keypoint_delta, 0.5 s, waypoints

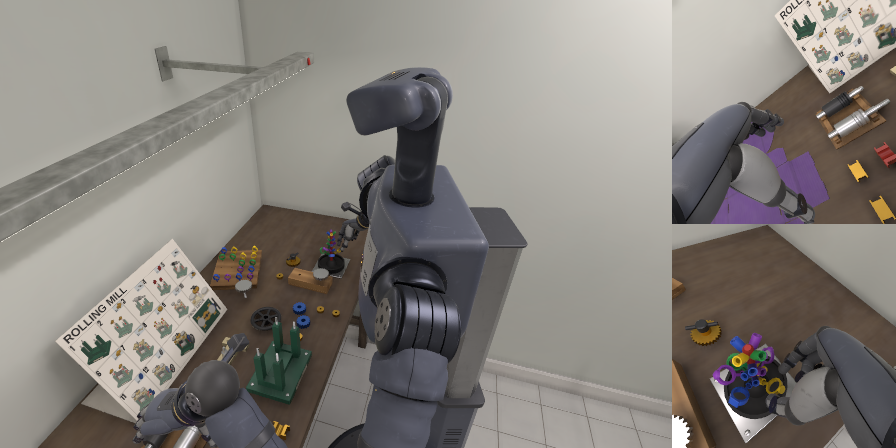R 25 886 1200, -39 88 -27, -26 17 95, 16, tips 16 25 125, 16 69 126, 6 43 73, -10 41 63, -22 40 58. L -266 692 382, 0 100 0, 96 0 -30, 96, tips 15 12 123, 21 -106 124, 4 -106 125, -13 -107 122, -28 -104 102. Base. Camera 981, 0 55 84, 100 -1 0

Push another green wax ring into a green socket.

R461450537525521536515508524t500500500i500500500m500500501r500499502l501499501 L499500499501501502501500503 B500500500
